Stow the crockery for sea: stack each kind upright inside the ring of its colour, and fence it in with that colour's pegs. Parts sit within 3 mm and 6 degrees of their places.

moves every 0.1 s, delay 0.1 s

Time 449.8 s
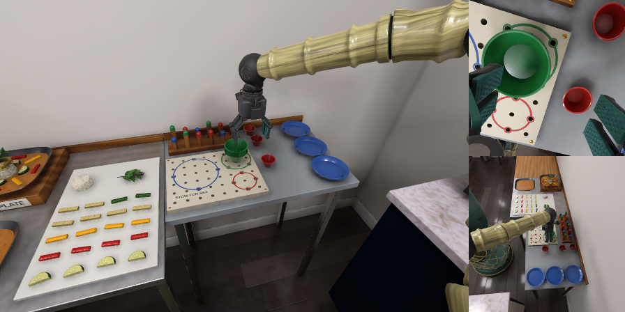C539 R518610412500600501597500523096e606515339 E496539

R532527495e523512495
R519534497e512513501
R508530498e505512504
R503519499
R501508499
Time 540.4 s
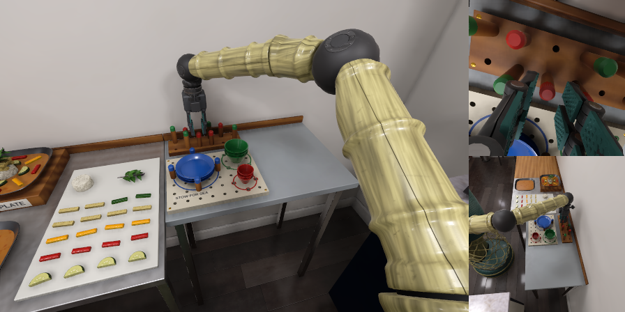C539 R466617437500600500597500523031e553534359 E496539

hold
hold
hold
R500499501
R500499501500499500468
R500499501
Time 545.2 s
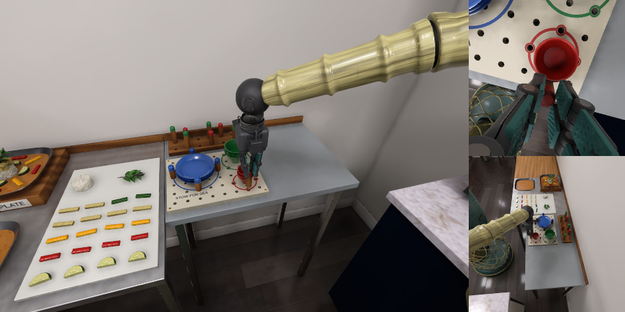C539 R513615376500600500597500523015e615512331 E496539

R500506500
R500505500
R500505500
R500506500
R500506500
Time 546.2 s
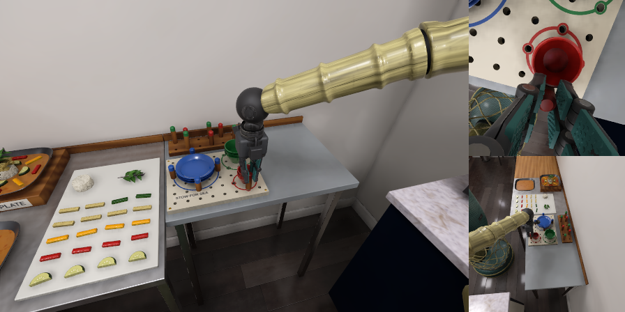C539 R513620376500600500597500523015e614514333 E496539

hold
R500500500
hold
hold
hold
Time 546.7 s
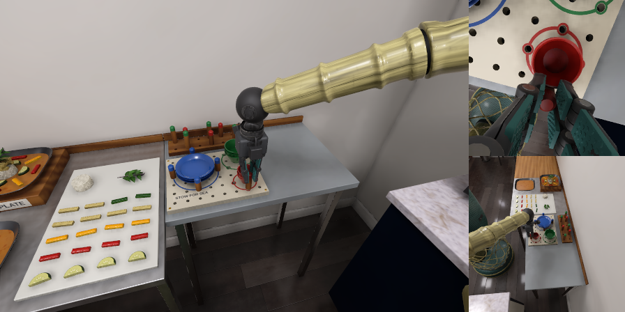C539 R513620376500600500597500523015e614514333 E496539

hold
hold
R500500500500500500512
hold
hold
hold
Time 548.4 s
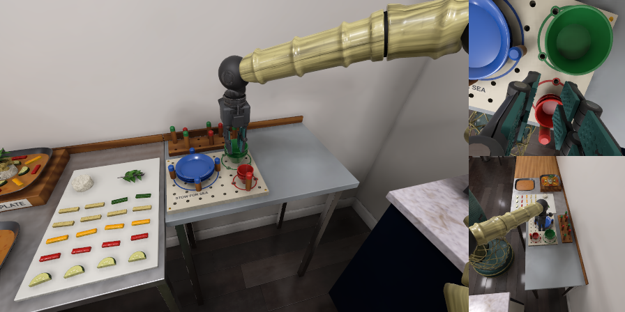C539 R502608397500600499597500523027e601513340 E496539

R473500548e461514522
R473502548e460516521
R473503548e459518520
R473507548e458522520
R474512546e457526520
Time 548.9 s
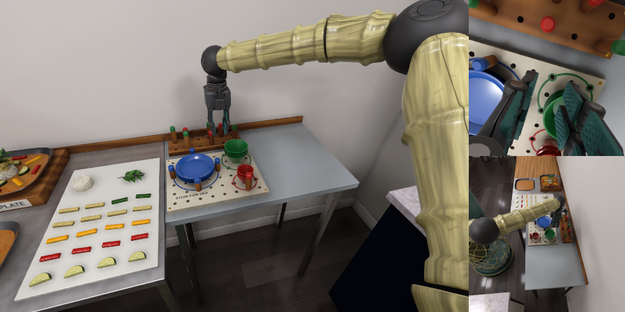C539 R486607425500600499597501524032e580521351 E496539

R479521538e464527517
R484526528e472525513
R492524515e485517508
R497518505e495509504
R500509501e500504502
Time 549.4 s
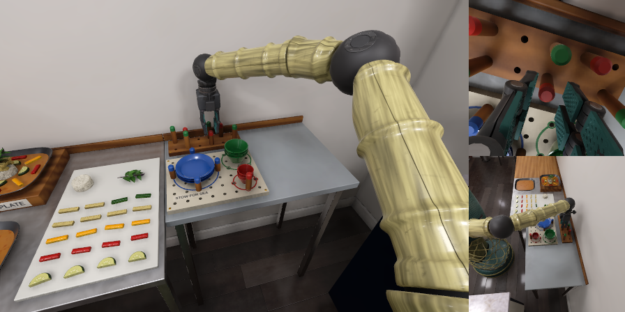C539 R478618440500600499597500524032e563534359 E496539

hold
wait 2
R500500499
R500500499500500499468
hold
R499499499500500500500
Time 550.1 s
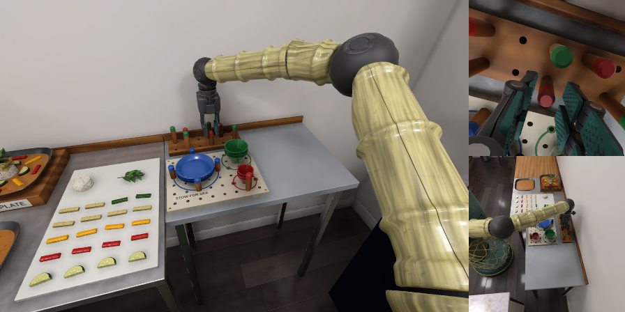C539 R478620440500600500597500524032e563535360 E496539

hold
hold
R500500500
hold
hold
hold
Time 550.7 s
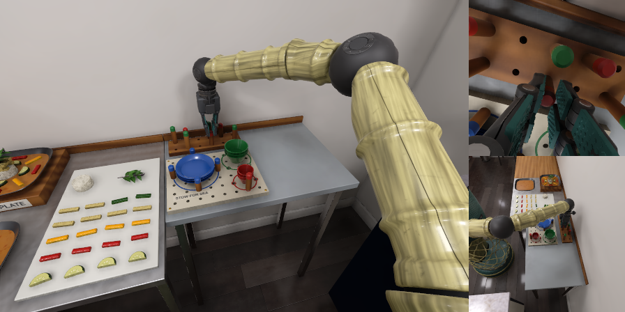C539 R478620440500600500597500524015e563535360 E496539

R500493500
R500485499
R501472497
R502463493e506483493
R506459484e515478489
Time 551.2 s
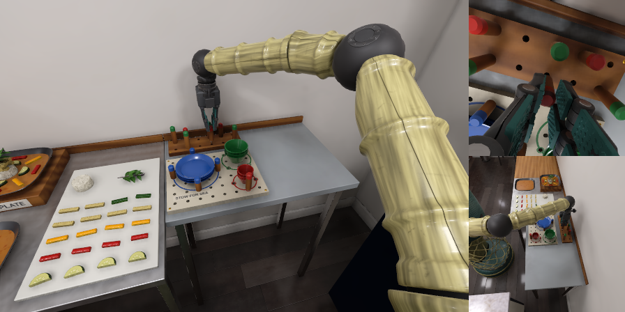C539 R478611439500600500597500524015e563532358 E496539

R511463473e523473485
R515473462e531472483
R517484455e535475482
R518491453e536479482
R519494452e535481481
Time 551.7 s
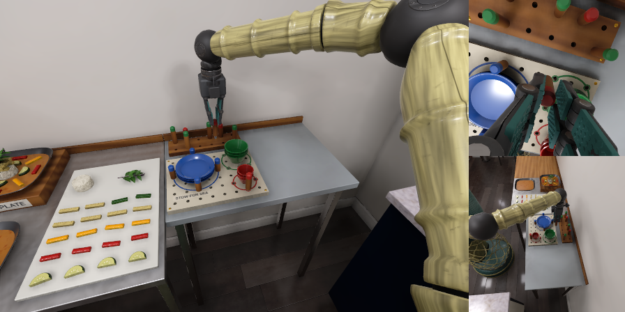C539 R485597422500600501597500524015e576518350 E496539

R519494452e533482480
R519495452e532484480
R518496452e531486480
R518501453e529489481
R516515458e524496487
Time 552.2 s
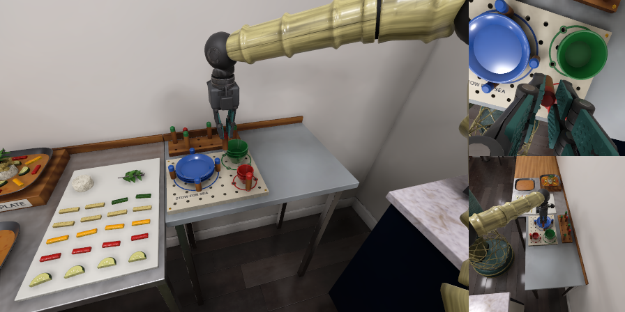C539 R494594399500600501597500524015e595508339 E496539

R513529466e518503494
R508540478e509510503
R504541489e502513508
R501531495e499510508
R500519498e499506505
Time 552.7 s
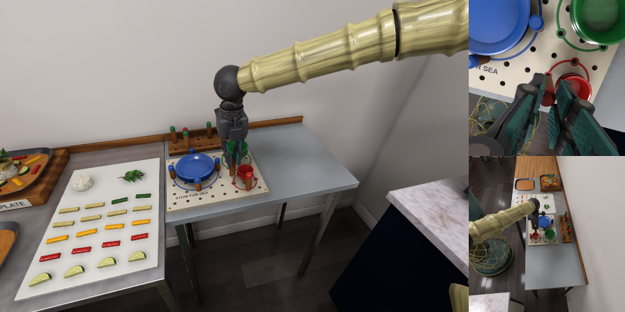C539 R500611383500600500597500523015e602510337 E496539

R500508499e499503502
Re500501501
hold
hold
hold
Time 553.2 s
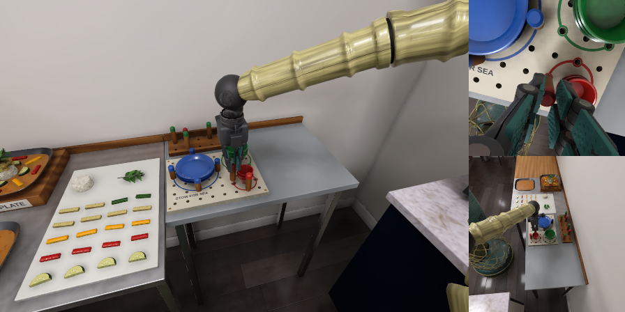C539 R500615383500600500597500524015e602512339 E496539

R501501500
R502502500
R502504500
R501505500
R500505500
R499505500
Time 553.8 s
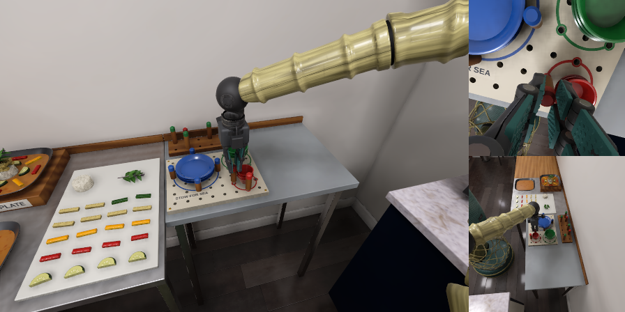C539 R501617383500600500597500524015e602512339 E496539

R499506500
R499507500
R499507500
R500507499
R500507499e502506502
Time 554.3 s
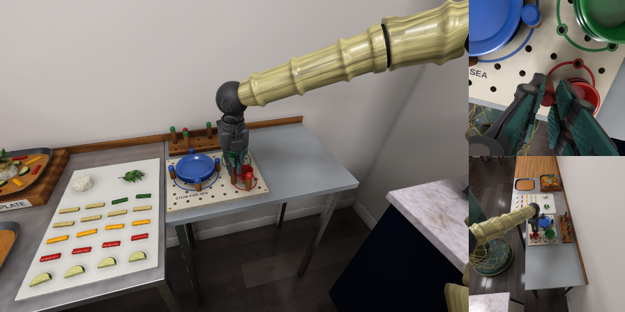C539 R501619383501600500597500523015e601513340 E496539

R500507500
R500508500
R500510500
R500500500
hold
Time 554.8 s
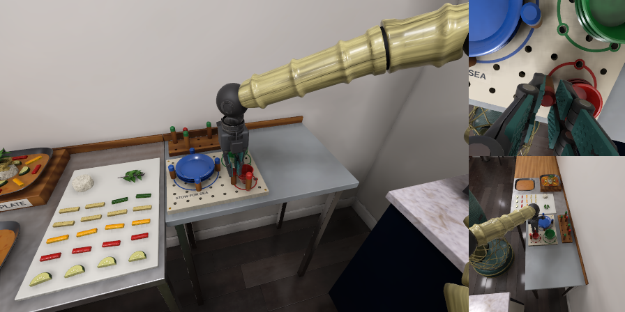C539 R501620383500600500597500523015e601514341 E496539

hold
hold
hold
hold
R500500500500500500511
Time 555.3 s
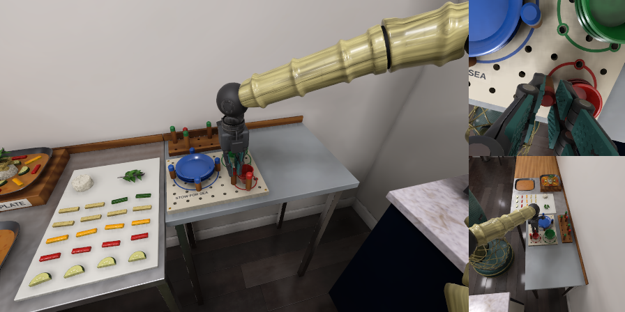C539 R501620383500600500597500523015e602513340 E496539

hold
hold
R499500499
hold
hold
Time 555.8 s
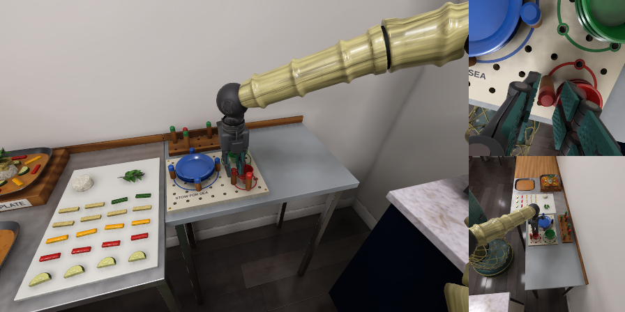C539 R501620383500600500597500523026e602513340 E496539

R500499500
R500494500
R499487502
R498477510e500495497
R496471521e497496499
R493476534e490501505
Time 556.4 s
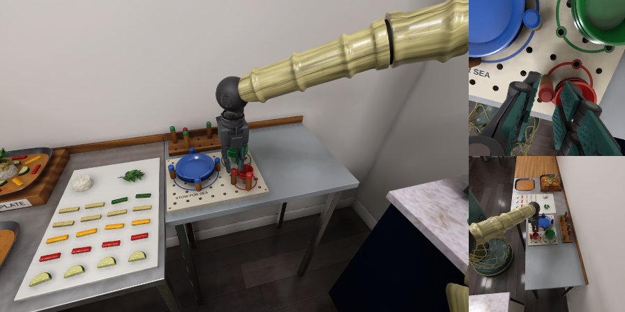C539 R501615385500600500597500523026e602512339 E496539

R490485543500500500505e482506511
R490494549e478511516
R490497550e477514517
R490499550e475515517
R490500550e473516517
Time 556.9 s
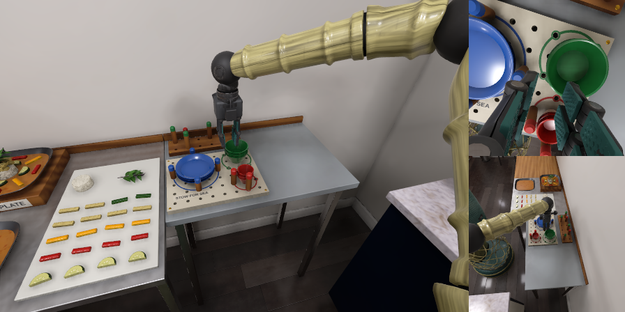C539 R496607407500600499597500524031e593516345 E496539

R490500550e472517517
R490500550e470518517
R490500550e468520517
R490501550e466521516
R490507549e463525516
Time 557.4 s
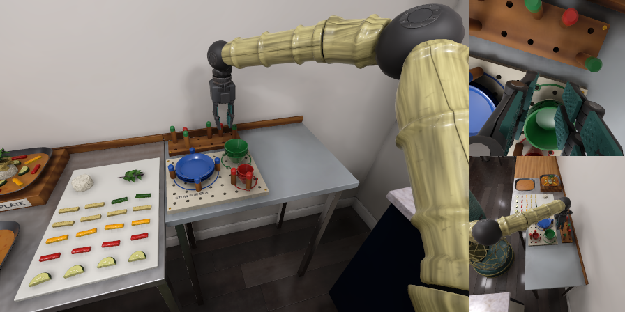C539 R491606434500600499597501524031e577525354 E496539

R490514546e463529516
R493524534e472528513
R496529521e483524510
R499525509
R500517503
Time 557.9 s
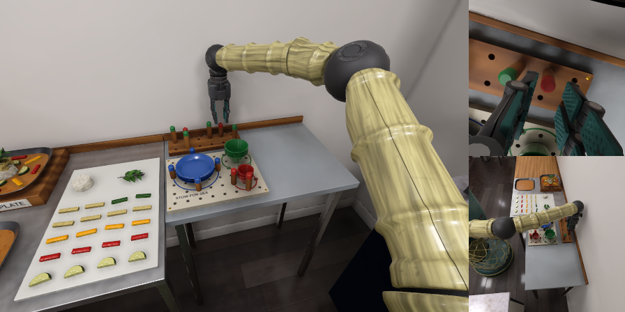C539 R487615455500600499597500524031e561540361 E496539

R499509499
R499503499
hold
hold
hold
R500499500500500500468
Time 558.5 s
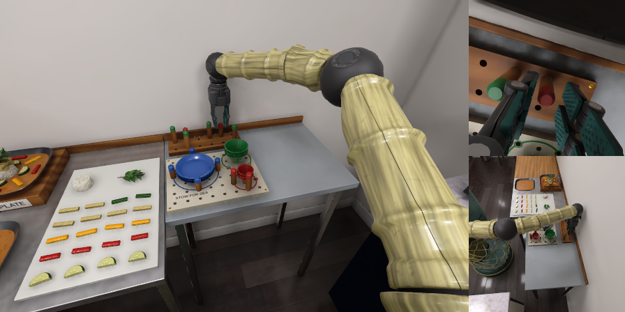C539 R487620456500600500597500524031e560542362 E496539

hold
hold
R499500500
hold
hold
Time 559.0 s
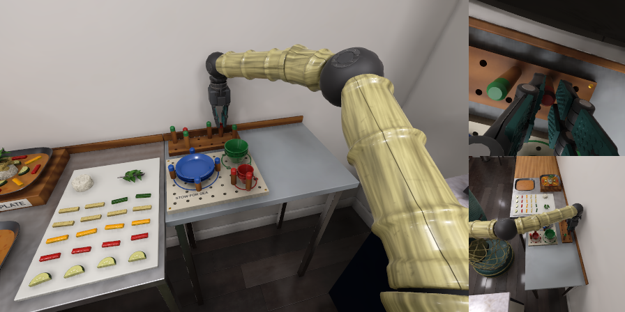C539 R487619456500600500597500524015e560542362 E496539

hold
R500493500
R500483499
R502469496
R505459490e510478492
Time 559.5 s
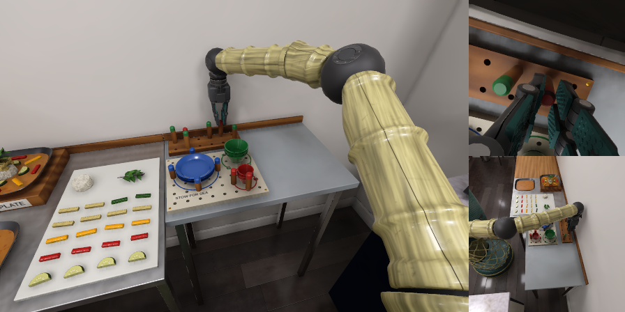C539 R487615455500600500597500524015e560540361 E496539

R510457480e522472488
R516463469e533468484
R521472459e542468481
R523480454e546472479
R524486452e545475478
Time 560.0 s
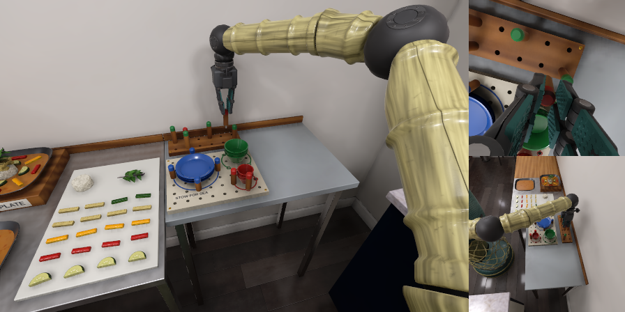C539 R495596440500600501597500524015e574524354 E496539

R524489452e544478477
R525489451e542481476
R525489451e541484475
R525490451e539485474
R525491452e538487474
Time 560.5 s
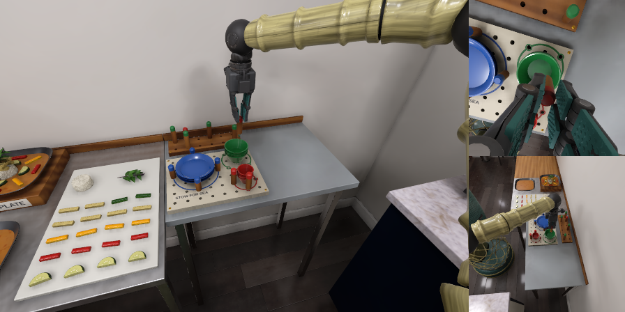C539 R508590414500600501597500524015e598512341 E496539

R524498452e537491475
R523508454e534497478
R519526462e527505486
R514540472e519511496
R508548484e510515505
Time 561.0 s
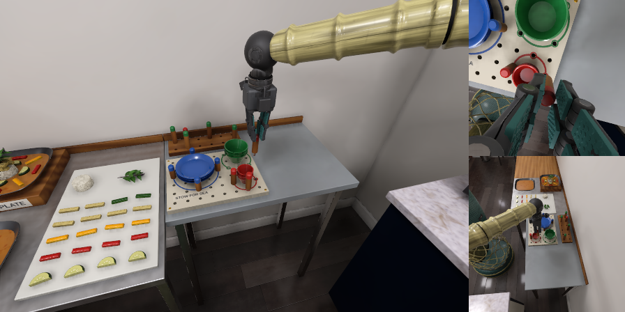C539 R519595391500600501597500524015e616509329 E496539

R504546492e503515509
R501535496e500512508
R500521498e500508506
R500510499
hold
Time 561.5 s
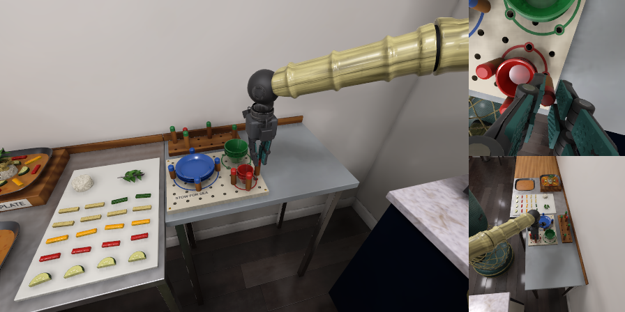C539 R521613388500600500597500523015e619516332 E496539

hold
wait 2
R498501500
R498503500
R499505500
R500505499
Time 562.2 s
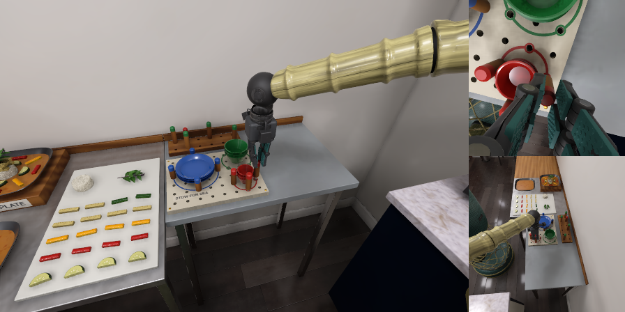C539 R521615388500600500597500524015e619516332 E496539

R500505499
R499505500
R499506500
R500507500
R500508500
